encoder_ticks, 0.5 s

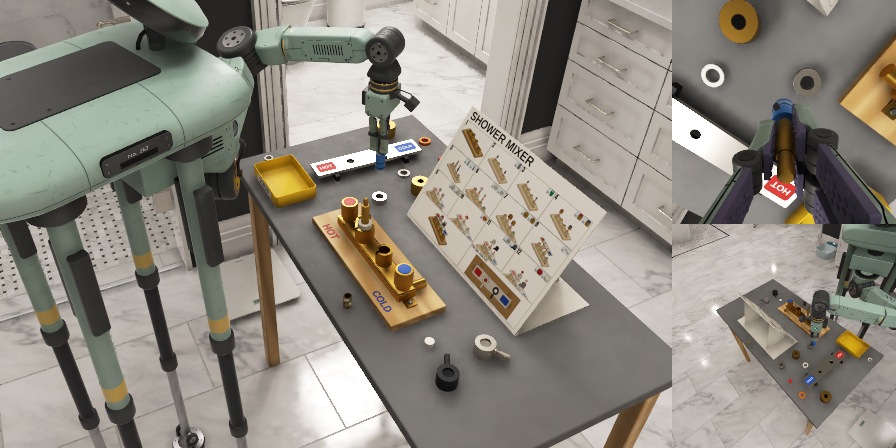R joints -44 104 72 112 70 100 1, 637 -108 148, 1 0 -100, -96 -28 -1, 12. Torso joints 618. Base. Camera -396 -980 1022, 55 54 -64, 70 -71 0
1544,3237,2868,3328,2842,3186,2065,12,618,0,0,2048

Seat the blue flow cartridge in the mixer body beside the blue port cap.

1653,3240,2838,3371,2812,3196,2436,0,618,0,0,2048
